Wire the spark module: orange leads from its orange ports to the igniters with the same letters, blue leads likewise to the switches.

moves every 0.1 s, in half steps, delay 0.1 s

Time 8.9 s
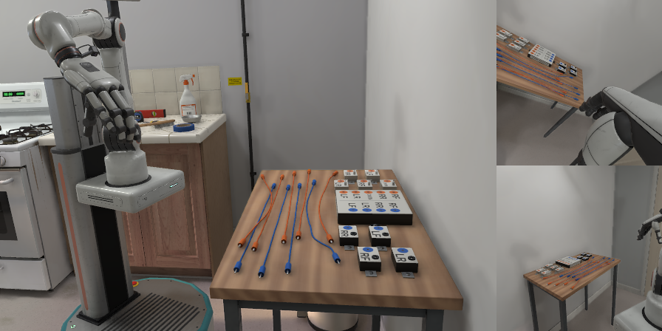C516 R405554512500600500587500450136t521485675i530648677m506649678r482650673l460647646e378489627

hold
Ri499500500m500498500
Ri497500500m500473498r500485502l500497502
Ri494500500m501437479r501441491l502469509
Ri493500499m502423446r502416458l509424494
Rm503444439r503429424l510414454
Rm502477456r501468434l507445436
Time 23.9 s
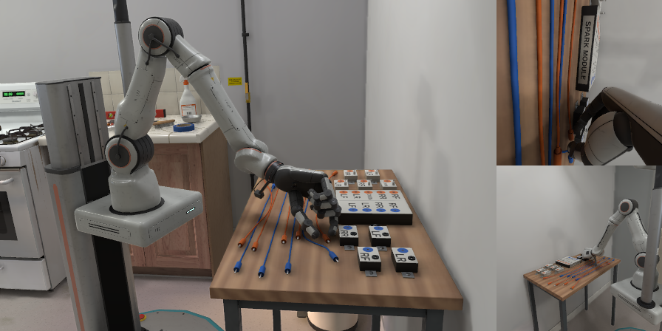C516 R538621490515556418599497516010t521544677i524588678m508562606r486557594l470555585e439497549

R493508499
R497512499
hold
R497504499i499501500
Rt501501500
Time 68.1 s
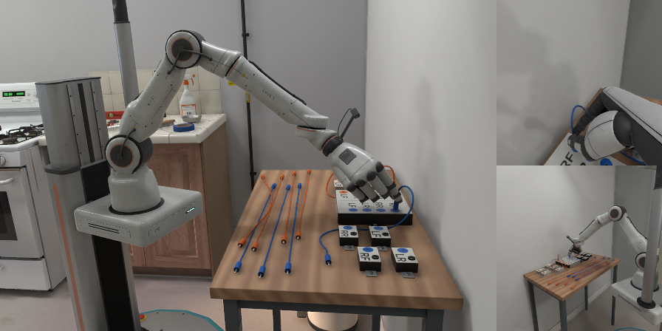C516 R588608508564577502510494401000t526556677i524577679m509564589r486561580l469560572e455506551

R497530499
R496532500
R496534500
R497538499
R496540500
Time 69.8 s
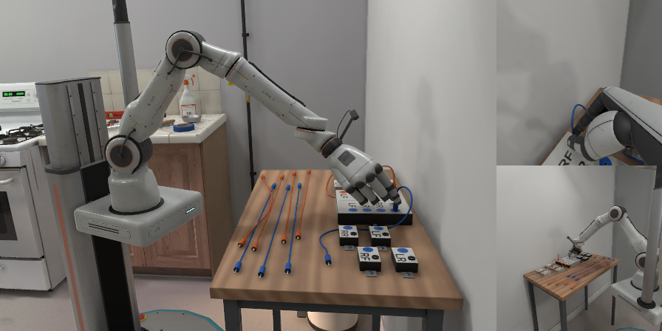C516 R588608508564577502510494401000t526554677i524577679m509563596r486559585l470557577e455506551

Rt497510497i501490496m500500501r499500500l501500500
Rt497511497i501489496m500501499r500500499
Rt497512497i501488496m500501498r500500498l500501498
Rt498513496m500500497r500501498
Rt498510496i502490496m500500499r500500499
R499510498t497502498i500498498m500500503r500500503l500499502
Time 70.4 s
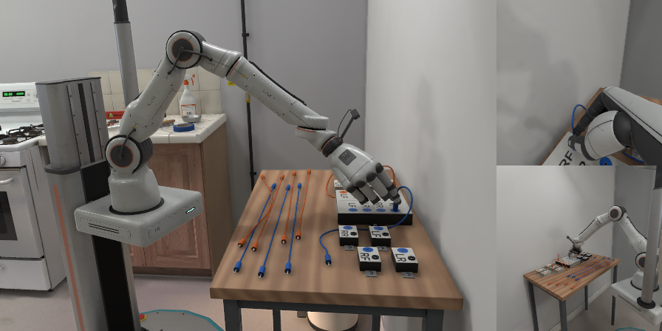C516 R588608508564577502510495401000t525555677i523577679m509563595r486559585l469558577e455506551

R500508500t497494499i499509500m500500503r500497505l500499502
R497506499t497492500i499509500m500497507r500499504l501497505
R488498498499500503500t496491501i499510500m500498506r500500503l501498504
R477484496497500503500t497493501i499505500r500500503l501499504
R468468496492494507500t499498500i500502500m500501503r500500503
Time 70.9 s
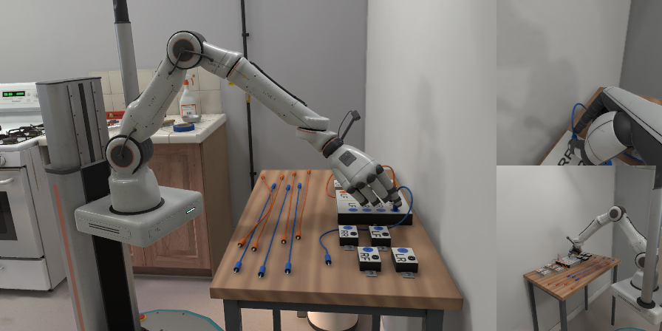C516 R587609508562578502510494401006t521546677i522586678m509561603r486558590l470555582e453505551

R465460493484488515500t500501500r500500503l501501502
R467456487480484521500i500499500r500500502l500501502
R470454484479482523500
R473456481477482524500
R473460476477482524500
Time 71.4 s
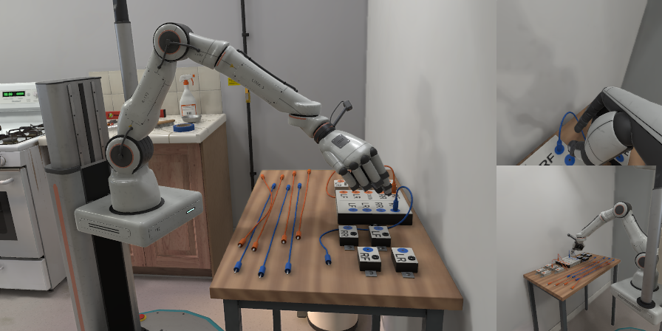C516 R578598505549587495525481405007t521546677i522587678m509561605r486557594l470556585e444499552

R472468472478484522500
R470474467478484522500
R467482466478482522500
R465486467477482522500
R463490465477484522500
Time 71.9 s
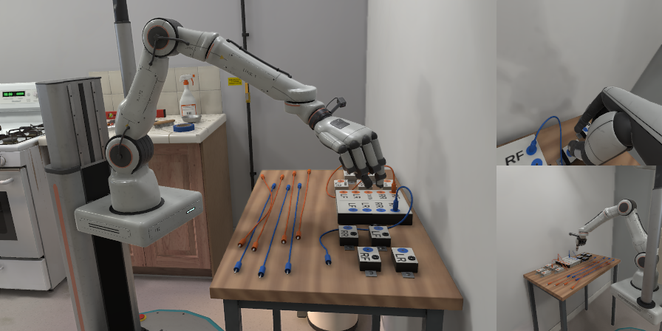C516 R569592496531594483546470416006t521546677i522587678m509561605r486557594l469556585e438496551

R463492465478484522500
R463496465479482523500
R463498465477482524500
R463498465478484522500
R463502467478484522500
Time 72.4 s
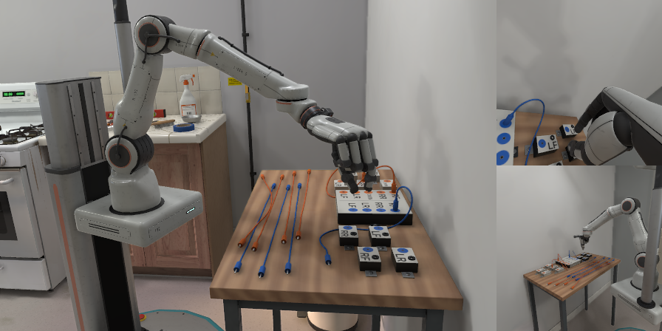C516 R558590486514593467566466433006t521546677i522587678m509561605r486557594l469556585e434495550

R463502465478484522500
R463502465477484522500
R463506467478484522500
R463512467478484522500
R463518467478482522500
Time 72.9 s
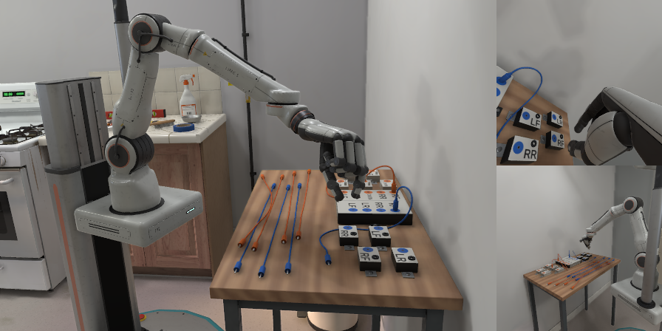C516 R548592475501586449582470451006t521546677i522587678m509561605r486557594l469556585e431494549

R465524471478482522500
R468532474477484522500
R472538479477484522500
R477546481478484522500
R481550484478484522500
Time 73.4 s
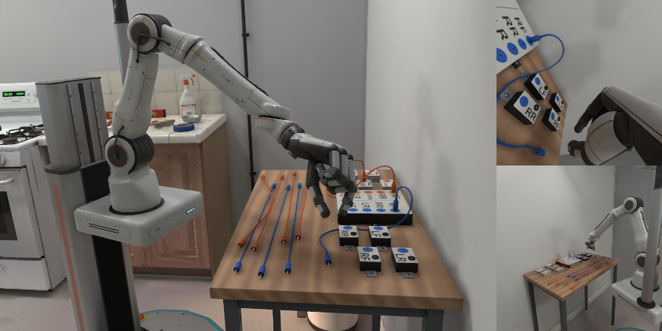C516 R539600467494573431594481472006t521546677i522587678m509561605r486557594l469556585e433495547

R482554488477484524500
R486554491478482522500
R490550496483486517500
R493542499489492511500
R496528501494496507500
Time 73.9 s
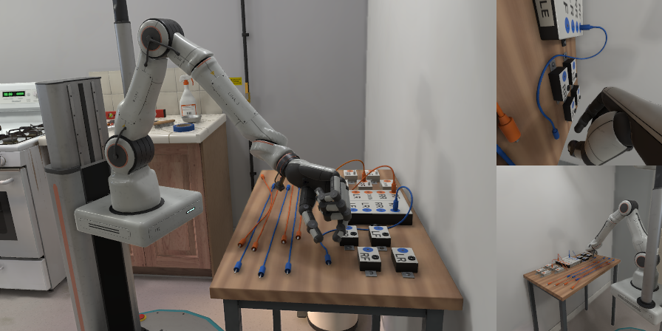C516 R536613464492557418599496488006t521546677i522587678m509561605r486557594l469556585e442499543

R496512501
hold
hold
hold
hold
hold
